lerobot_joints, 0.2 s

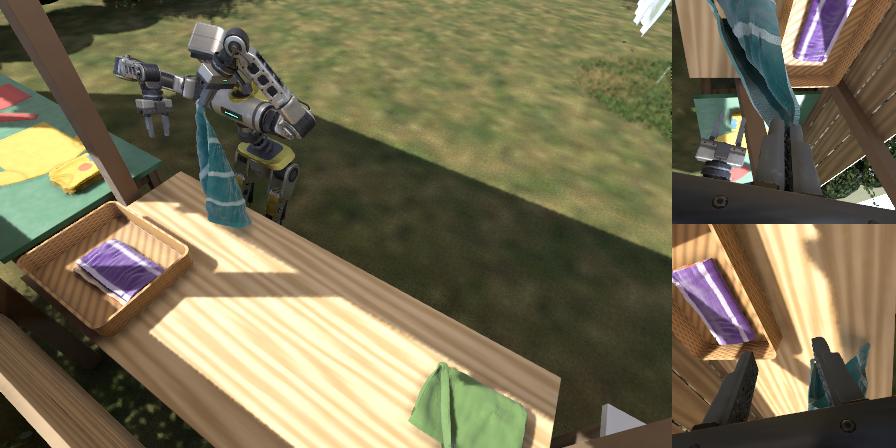R joints 120 47 -81 120 106 -87 -9, 378 -110 1164, 36 24 -90, -93 11 -35, 48. L joints 136 44 -70 76 122 -108 -38, 379 198 1395, 37 -46 -81, 92 5 39, 3. Torso joints 403. Base. Camera 977 999 1936, -58 -31 -75, -53 85 6
{"right_j1.pos": 119.8, "right_j2.pos": 47.1, "right_j3.pos": -80.7, "right_j4.pos": 120.3, "right_j5.pos": 106.0, "right_j6.pos": -87.0, "right_j7.pos": -8.7, "right_grip.pos": 44, "left_j1.pos": 136.1, "left_j2.pos": 44.5, "left_j3.pos": -70.0, "left_j4.pos": 76.4, "left_j5.pos": 121.5, "left_j6.pos": -108.2, "left_j7.pos": -37.9, "left_grip.pos": 2, "t1.pos": 402.8, "forward.pos": 0.0, "left.pos": 0.0, "turn_left.pos": 0.0}

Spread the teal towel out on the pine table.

{"right_j1.pos": 117.4, "right_j2.pos": 49.3, "right_j3.pos": -79.5, "right_j4.pos": 123.0, "right_j5.pos": 103.7, "right_j6.pos": -82.3, "right_j7.pos": -12.1, "right_grip.pos": 44, "left_j1.pos": 136.6, "left_j2.pos": 44.6, "left_j3.pos": -71.0, "left_j4.pos": 77.3, "left_j5.pos": 119.4, "left_j6.pos": -106.6, "left_j7.pos": -31.7, "left_grip.pos": 3, "t1.pos": 402.8, "forward.pos": 0.0, "left.pos": 0.0, "turn_left.pos": 0.0}
